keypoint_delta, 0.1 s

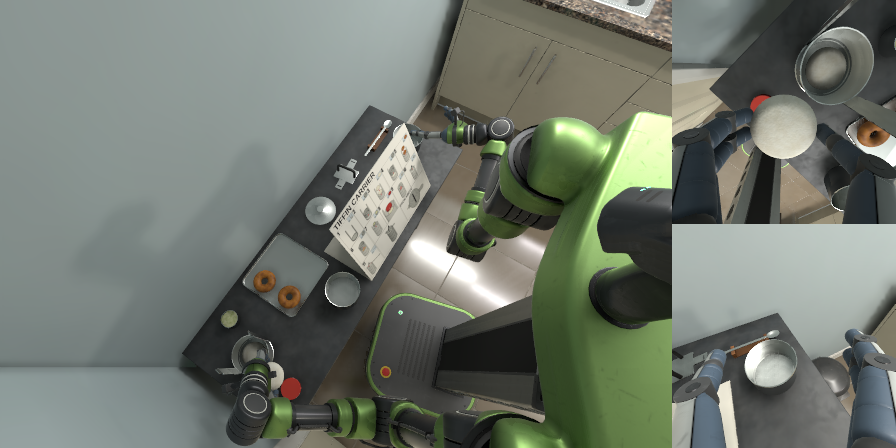R 282 986 772, -51 45 73, 82 0 57, 126, tips 0 -75 146, 12 74 147, -12 74 147. L -223 1008 -23, 0 100 0, -21 0 98, 67, tips 0 43 145, 12 -41 147, -12 -42 146. Base. Camera 1937, -4 92 38, 100 4 0

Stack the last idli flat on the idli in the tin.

R499500500t500500500i500500500 L455500535503499486496500515t500492499i500507500m500507499 B500500500
